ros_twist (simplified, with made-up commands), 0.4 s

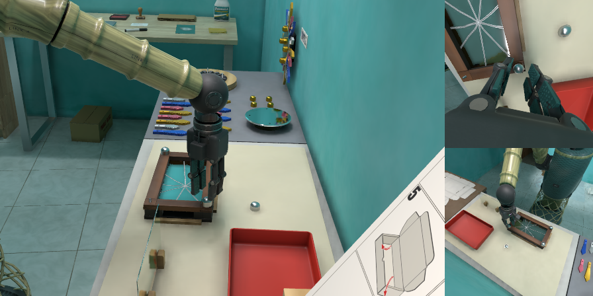R 830 -134 107, 1 0 -100, 88 -47 1, 33. Base. Camera 866 -1093 694, 0 89 -45, 100 2 3

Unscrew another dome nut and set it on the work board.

twist: {linear: {x: -0.001, y: 0.000, z: -0.007}, angular: {x: 0.00, y: -0.01, z: -0.15}}
gripper: {position: 0.033}
cmd_vel: {linear: {x: 0.000, y: 0.000}, angular: {z: 0.000}}
